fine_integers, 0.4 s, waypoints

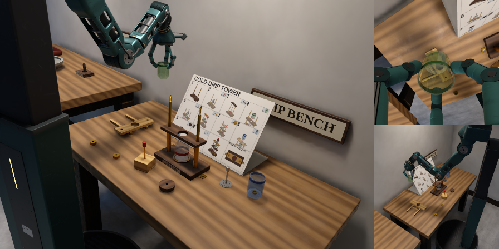R 564 5 307, 1 0 -100, -96 -29 -1, 49, tips 0 -33 152, 28 16 151, -28 16 151. Base. Camera -545 -719 687, 79 42 -45, 49 -87 6
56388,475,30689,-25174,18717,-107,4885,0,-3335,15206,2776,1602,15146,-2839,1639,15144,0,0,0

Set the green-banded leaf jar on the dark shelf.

48062,-11936,31086,-23124,21280,-15,3425,0,-2074,14835,1292,727,14602,-1319,743,14596,13,0,-1
